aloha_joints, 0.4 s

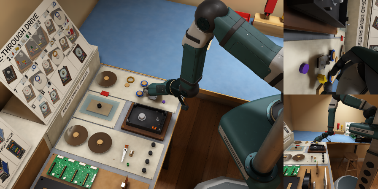R joints -32 64 117 -57 -59, 515 265 20, 68 -18 -71, 25 97 0, 8, tips 18 30 106, 18 63 108, 6 44 74. Torso joints 740. Base. Camera -340 606 1145, 59 -19 -79, -31 -95 0
[-0.567, 1.118, 2.044, -0.987, -1.024, 0.08, 0.018, 0.030, 0.106, 0.018, 0.063, 0.108, 0.006, 0.044, 0.074, 0.740, 0.000, 0.000, 0.000]

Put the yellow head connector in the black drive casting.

[-0.566, 1.144, 2.026, -0.996, -1.024, 0.09, 0.018, 0.030, 0.106, 0.017, 0.063, 0.108, 0.006, 0.044, 0.074, 0.740, 0.000, 0.000, 0.000]
